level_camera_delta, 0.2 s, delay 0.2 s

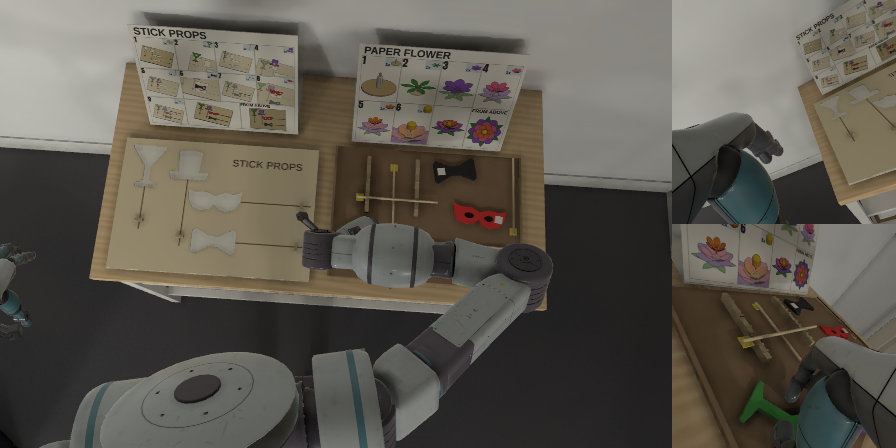R 73 1491 321, 0 100 0, 89 0 46, 13, tips 24 35 133, 26 82 136, 8 55 93. L -658 1233 157, 0 100 0, 13 0 -99, 119, tips 21 14 152, 30 -130 154, 6 -130 154. Base. Camera 1504, 1 97 24, 100 -1 0

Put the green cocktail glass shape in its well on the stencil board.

R500507500500500500501t500500500i500500500m500499500 L500500500 B500500500
